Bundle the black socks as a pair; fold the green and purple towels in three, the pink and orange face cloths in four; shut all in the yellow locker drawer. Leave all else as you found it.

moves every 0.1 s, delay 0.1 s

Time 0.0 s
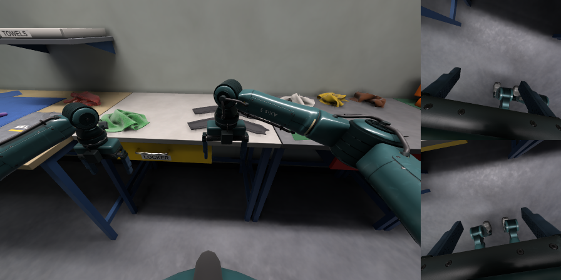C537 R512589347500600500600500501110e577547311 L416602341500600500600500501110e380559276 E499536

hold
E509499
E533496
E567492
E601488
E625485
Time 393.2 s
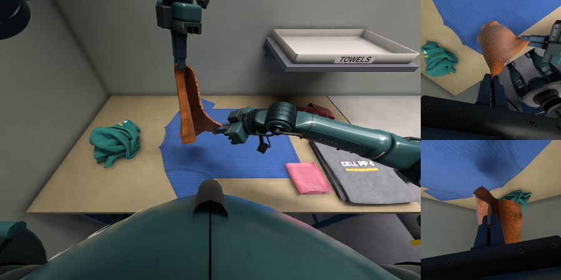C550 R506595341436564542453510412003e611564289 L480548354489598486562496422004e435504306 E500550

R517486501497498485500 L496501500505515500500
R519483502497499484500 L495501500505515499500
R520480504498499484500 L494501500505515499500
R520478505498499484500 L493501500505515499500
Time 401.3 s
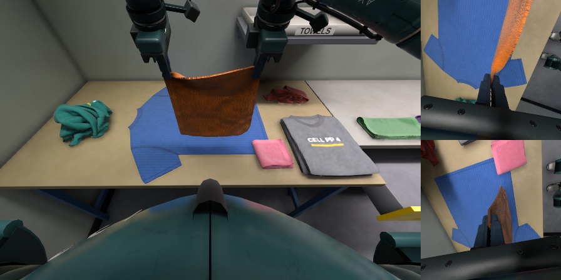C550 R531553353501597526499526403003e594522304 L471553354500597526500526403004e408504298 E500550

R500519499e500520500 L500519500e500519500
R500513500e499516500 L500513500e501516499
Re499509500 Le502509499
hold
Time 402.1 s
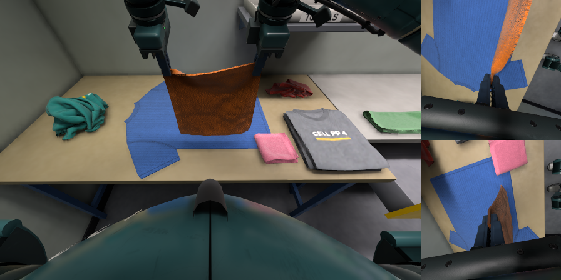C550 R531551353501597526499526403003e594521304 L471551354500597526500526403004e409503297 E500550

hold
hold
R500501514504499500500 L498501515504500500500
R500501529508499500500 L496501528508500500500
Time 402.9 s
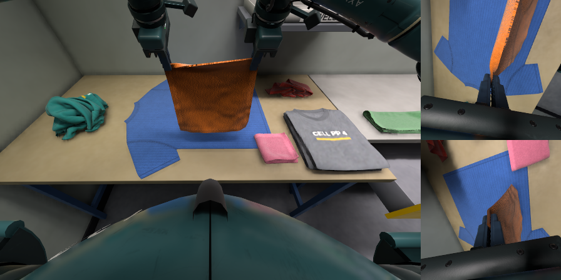C551 R531553365500593537500537407003e592523305 L469552365500593538500538407004e409506299 E500550

R500510507 L499509507e498501499
R500515501501500500500 L499515500501500500500
R500521497498500500500 L500521496498500500500
R500525494496500500500 L499525495496500500500
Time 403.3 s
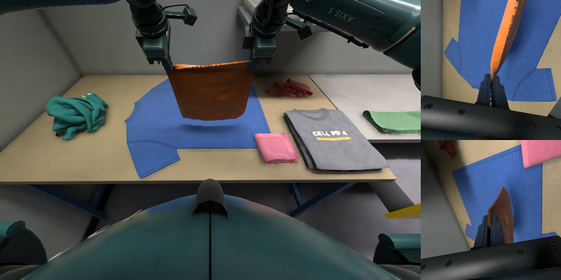C550 R531556369500589545501545411003e593525305 L469556369500589545500545411004e408507299 E500550

R500524492495500500500 L500524493495500500500
R501521491495500500500 L500521491495500500500
R501518487495500500500 L500518486495500500500
R500516483495500500500 L500516483495500500500
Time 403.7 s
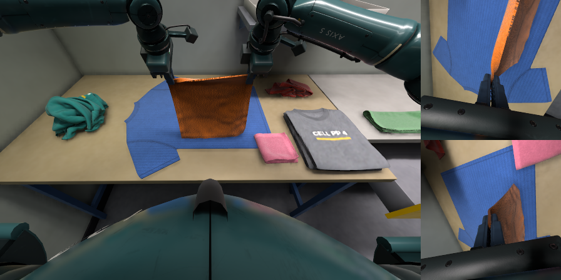C550 R531566366500592539501539408003e594529305 L469566366500592539500539408004e408511300 E500550

R500513479494500500500 L500514479494500501500e496500498
R500513477494500500500 L500514477494500501500e496500498
R500514477494500500500 L500513477494500500500e495502498
R500514478494500500500 L500514478494500500500e495503498
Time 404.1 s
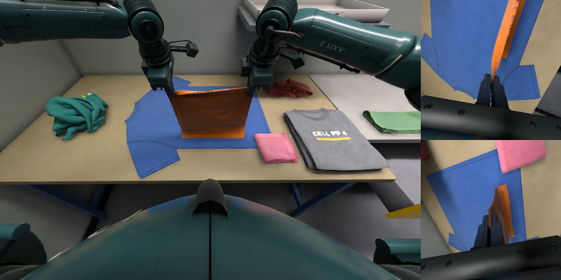C550 R531572358500595532501532405003e597532305 L469572358500595532500532405004e406512300 E500550

R500514479494500500500 L500514479494500500500
R501514480494500499500 L500513481494500500500
R500514481495500499500 L500514481494500500500
R500514481495500500500 L500514480495500500500
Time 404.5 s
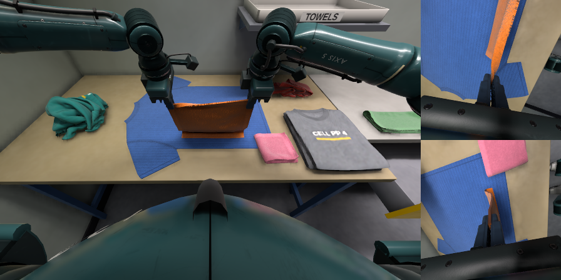C550 R531578349500597524501524403003e599534303 L469578349500597525500525403004e404513299 E500550

R500514480495500500500 L500514480495500500500
R500514480494500500500 L500514480494500500500
R500513481494500500500 L499514481494500500500
R500513481495500500500 L499513480495500500500
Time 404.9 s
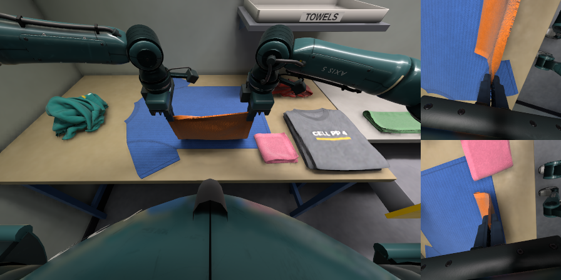C550 R531584341500598518501518402003e600537303 L469583341500598518500518402004e402516299 E500550

R500513480495500500500 L500512480495500500500e498501499
R500512480495500500500 L500513479494500500500
R500512480495500500500 L500513480495500500500
R500512479495500500500 L500512479495500500500
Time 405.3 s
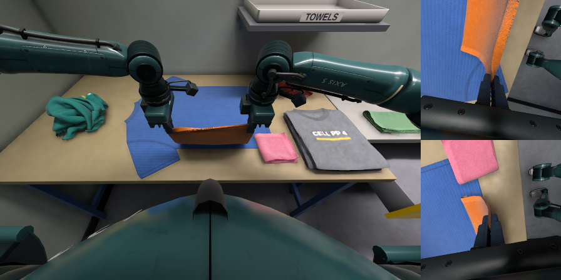C550 R531589333500599511501511401003e602540302 L469589333500599510500510401004e401517299 E500550

R500512479495500500500e504504497 L500511479495500500500
R501512479495500500500e504503497 L500512479495500500500
R500512479495500500500e505503497 L500512480495500500500
R500511480496500500500e502504498 L500511480495500501500
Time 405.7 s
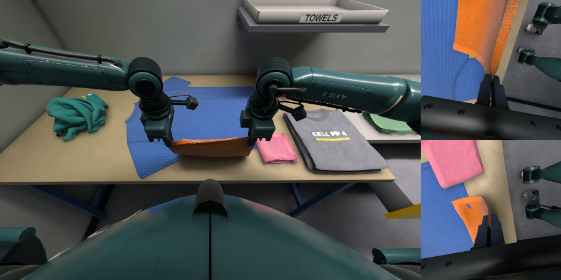C550 R531594324500600504501504400003e603542300 L469594324500600504500504400004e400519299 E500550

R500505488e503503498 L500506487
hold
R500500500499500500500 L500500500
hold
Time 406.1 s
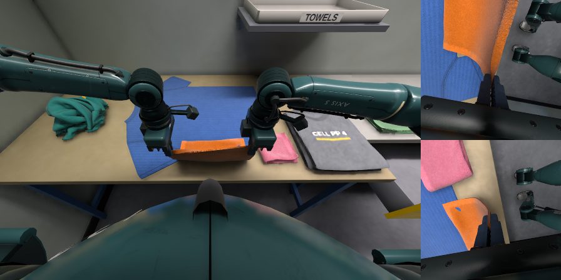C550 R531597319500600501501501400003e604543300 L469597318500600500500500400004e400521299 E500550

hold
hold
hold
R505504502497500500500 L505504502498500500500
R509508505495500500500 L509508505496500499500
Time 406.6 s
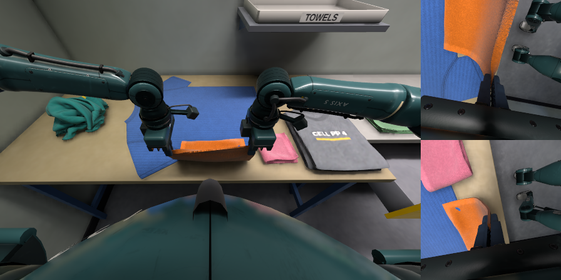C550 R531597319500600500501500400003e604543300 L469597319500600500500500400004e400520299 E500550

R509511507495500500500 L509510507495500499500
R506510509495500500500 L505509508495500500500
R502508510495500500500 L501508510495500500500
R500508512495500500500 L500508512495500500500
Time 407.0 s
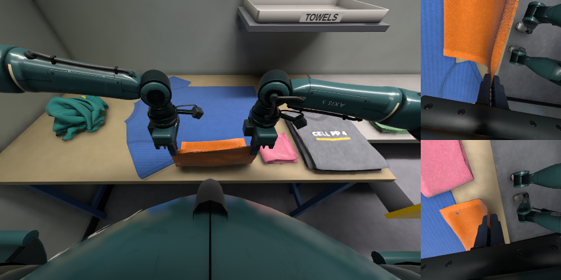C550 R534601321500600493501493400003e605545299 L472600321500600494500494400004e403523302 E500550

R500508513496500500500 L500508513495500500500
R500508514496500500500 L500508513495500500500
R500508513495500500500 L500508514496500500500
R500508512495500500500 L499508513496500500500
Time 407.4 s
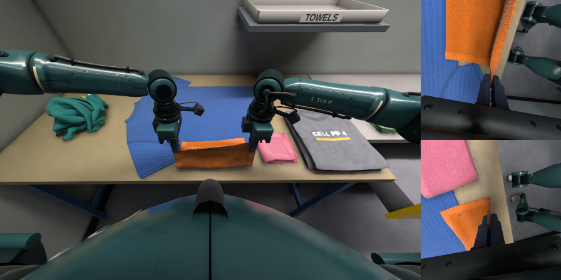C550 R534604327500599487501487401003e602547301 L472604326500599487500487401004e406527305 E500550

R500508512495500500500 L500508513495500500500
R500508513495500500500 L500508512495500500500
R500508513495500500500 L500508512495500500500
R500507512496500500500 L500507512495500500500
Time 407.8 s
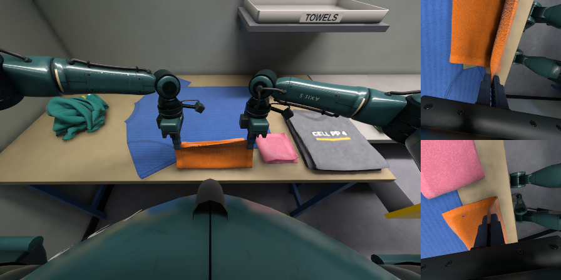C550 R534607332500598480501480402003e598549303 L472607332500598480501480402004e410530307 E500550

R500508512496500500500 L500508513496500500500
R500508512496500500500 L500508513496500500500e513505506
R500509513496500500500 L500509513496500500500
R500509513496500500500 L500508513496500500500
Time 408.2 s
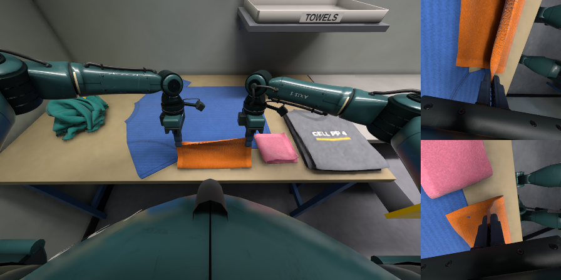C550 R534611337500597474501474403003e594550305 L472611337501597474500474403004e414534309 E500550

R500509512496500500500 L500509512496500500500
R500509512496500500500 L500509512497500500500
R500509511497500500500 L500509512497500500500
R500510511497500500500 L500510511496500500500
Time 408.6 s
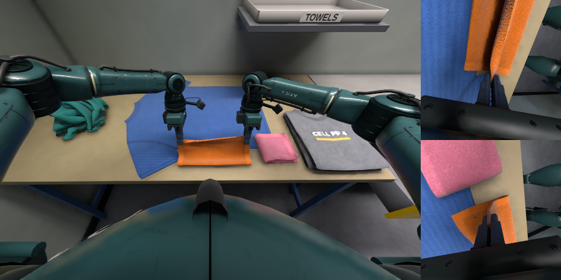C550 R534614342500595468500468405003e588552308 L472614342501595469500469405004e419537311 E500550

R500511510496500500500 L500511510496500500500
R500511509496500500500 L500512509496500500500
R500512508496500500500 L500512509496500500500
R500512508496500500500 L499512508496500500500
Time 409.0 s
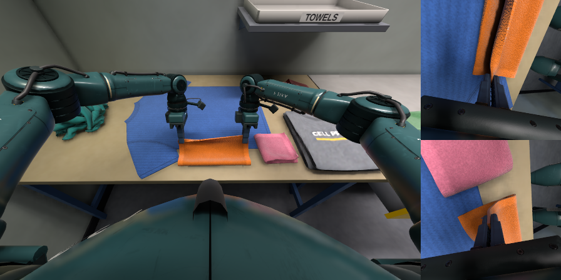C550 R534619347500593464500464407003e582555310 L472618347501593464500464407004e425542313 E500550

R500513507495500500500 L500513507496500500500
R500513506496500499500 L500513506496500500500
R500509504 L500509504497500501500
R500504502499500500500
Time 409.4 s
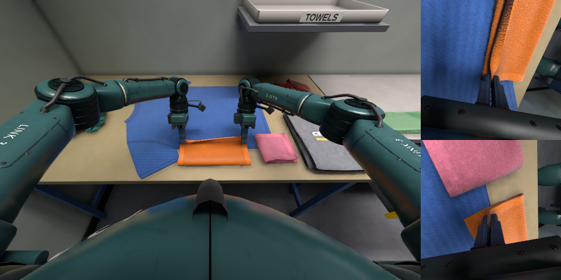C550 R534624350500591458500458409003e574557311 L472624350501591459500459409004e432548314 E500550

hold
hold
hold
hold
R500499500501500500510 L500500500501500499510
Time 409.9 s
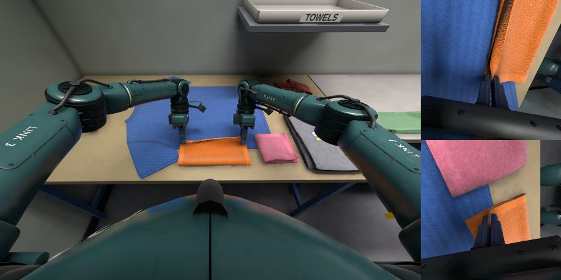C550 R534625350500590457500457410003e572558311 L472625350500591458501458409004e434549314 E500550

R500499501503500500521 L500501501502500499520
R500499502504500500500 L499501502503500500500
R501500504504500500512 L500500503503500500508
R500500506505500500500 L500500506505500500500
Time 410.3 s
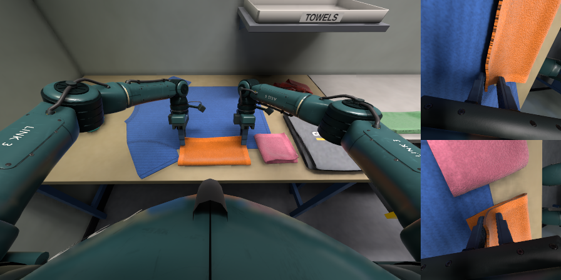C550 R534625351500592461500461408024e574557311 L472625351501592460500460408024e432549314 E500550

R500500510506500500500 L500500510507500500500
R500500515508500500500 L500500514508500500500
R500500518508500500503 L500499517508500500503
R500499516509500500500 L500499517509500500500e501493502
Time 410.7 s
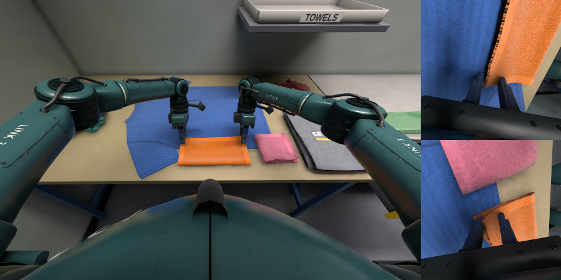C550 R534625355500595469500469405027e575556311 L472625354501595468500468405028e431547314 E500550

R500496513509500500500 L500496513509500500500
R500489509509500500500 L500489509509500500500
R500480507510500500504 L500480506509500500503
R500471505510500500500 L500471505510500500500
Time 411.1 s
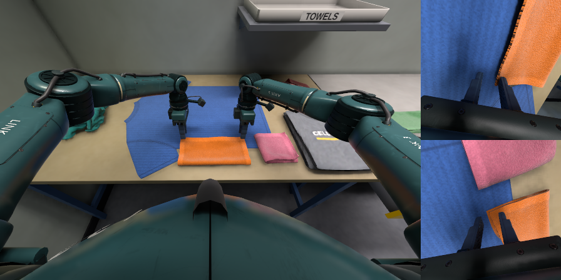C550 R534622360500598481500481402030e577554311 L472622360501598481500481402031e429543314 E500550

R500467503509500500500 L500467503509500500500
R500477501506500500500 L500477502506500500500
R500491501 L500491500
L500500500
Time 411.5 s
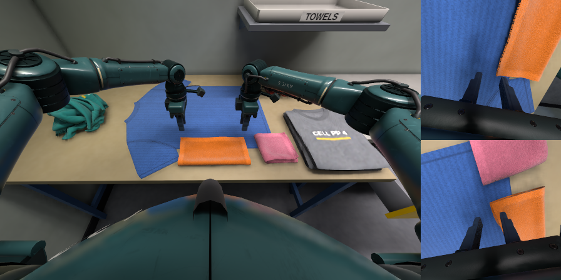C550 R534611362500600493500493400034e584548310 L472611362501600493500493400034e423535312 E500550

hold
hold
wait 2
R499500499
hold
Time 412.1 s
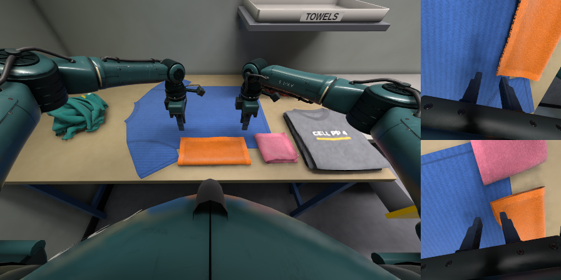C550 R534611362500600493500493400034e584548310 L472611362501600493500493400034e423535312 E500550

hold
hold
B504498500
B515493501
B528486502
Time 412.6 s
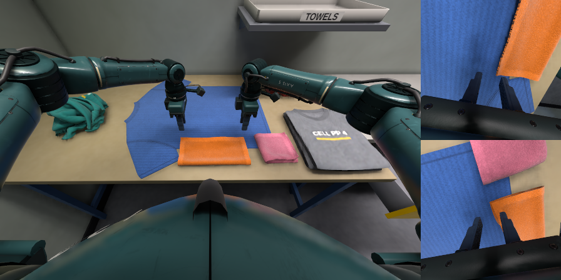C550 R534610362500600493500493400034e584548310 L472611362501600493500493400034e423535312 E500550

B536482502
B534483502
B520490501
hold
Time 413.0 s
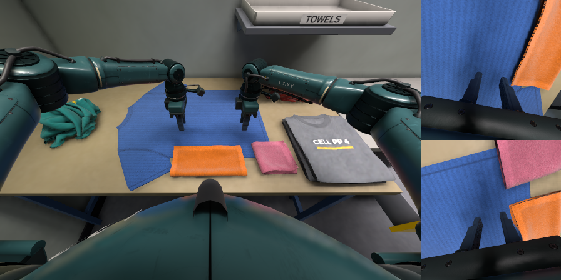C551 R534611361500600493500493400034e584548309 L472611361500600493500493400034e422535311 E500550

hold
hold
hold
hold
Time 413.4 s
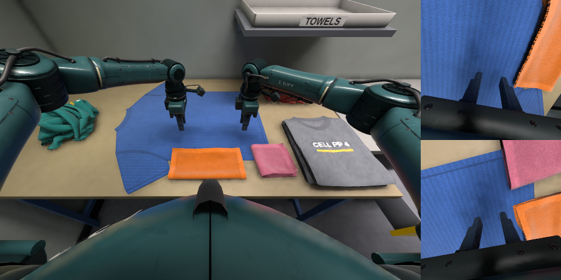C550 R534610362500600493500493400034e584548310 L472611362501600493500493400034e423535312 E500550

hold
R500499498500499500500 L500500500500501500500
R498498488500494499500 L499498499501507499500
R495495477501489498500 L498496497501513499500
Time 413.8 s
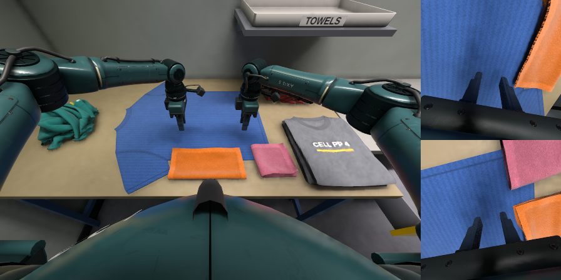C550 R534611361500600493501493400034e584548310 L472611362501600493500493400034e423535312 E500550

R492494472501486497500 L497495496502516498500
R491495471501485497500 L498496496502516498500
R490497472501485497500 L497497496502516498500
R489497474501486498500 L497498495502516498500
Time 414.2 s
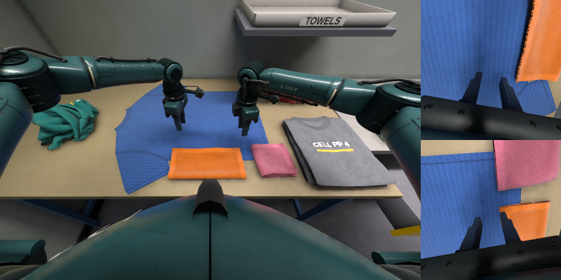C550 R531609351505600495519494402034e588547308 L471609360502600495479495402034e419534311 E500550

R487497475501486498500 L498498495502517498500
R485497475500485498500 L498498495502517498500e492497497
R484498476500485497500 L498499495502517498500e494496498
R483499478501485497500 L497499494502516498503
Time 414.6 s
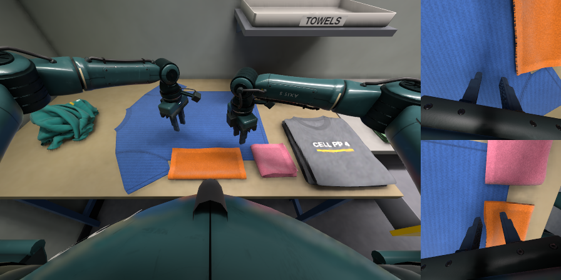C550 R526607340509600498539495408034e589546308 L470608358504600497457499410034e415534310 E500550

R482499479501485497500 L497500494502516499500
R482499481501486498500 L498500494502516498500
R481500482501486498500 L499500494501516498500
R480500484501485498500 L499500493501516498500
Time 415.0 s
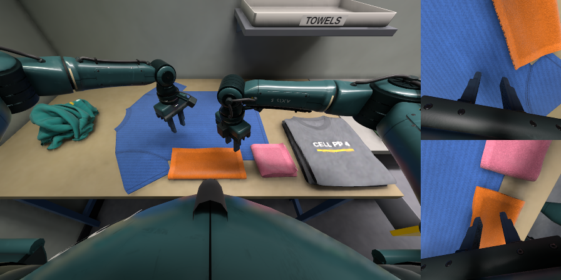C550 R519607331513599502557494418034e584545310 L469608356506600499437503422037e412533308 E500550

R479500485501485497500 L498500493501516499500
R478500486501485498500 L498501493501516499500
R476502487502484498500 L498502493501515499500
R475503488502484498500 L499503492500514498500
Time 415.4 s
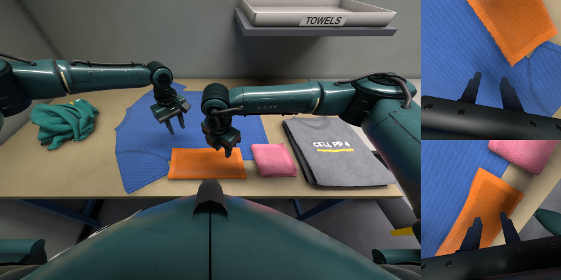C550 R510607325515599506573493432034e577544313 L468608353507600499421505439037e409534307 E500550

R472504488502484498500 L499504492500514498500e496500498
R470506488503484498500 L499505491500515499500
R469507489503484499500 L498506491500514499500
R468508489502484499500 L498507490500514499500
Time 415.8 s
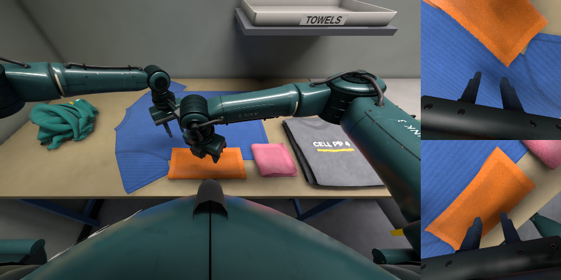C550 R499608320516598514587493451034e565544315 L468609350509600497410507457037e406534306 E500550

R466509490502484498500 L499508490500514499500
R464510490502484498500 L499509490500514499500
R462511491502484498500 L499510490500514499500
R462512492502484499500 L498510490500514499500
